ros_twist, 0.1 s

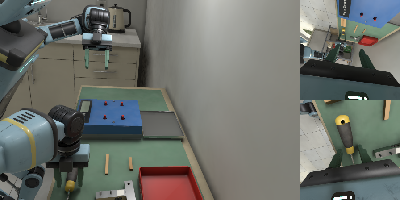R 360 -346 838, 0 1 -100, 100 -1 0, 49. L 419 -6 1083, 0 -71 -71, 100 -1 1, 60. Base. Camera 463 -920 1393, 17 89 -43, 99 -14 9

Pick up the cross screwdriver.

right_twist: {linear: {x: 0.000, y: -0.002, z: -0.035}, angular: {x: 0.00, y: 0.00, z: 0.00}}
right_gripper: {position: 0.049}
left_twist: {linear: {x: 0.000, y: 0.000, z: 0.000}, angular: {x: 0.00, y: 0.00, z: 0.00}}
left_gripper: {position: 0.060}
cmd_vel: {linear: {x: 0.000, y: 0.000}, angular: {z: 0.00}}
